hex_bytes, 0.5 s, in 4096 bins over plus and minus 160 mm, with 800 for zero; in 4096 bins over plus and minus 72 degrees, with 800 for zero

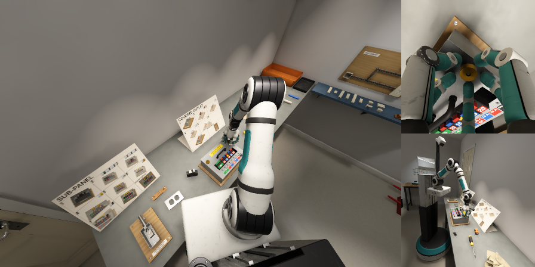R 212 804 589, 0 100 0, 52 0 -86, 38, tips 0 -28 146, 26 -9 146, 16 21 146, -15 22 146, -25 -9 146. Base. Camera 921, 0 77 64, 100 0 0

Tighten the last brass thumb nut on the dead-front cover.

8017FE7FD7FE7FC1DFBAE8008008007F28068037F17FA806800800800810808806800800800
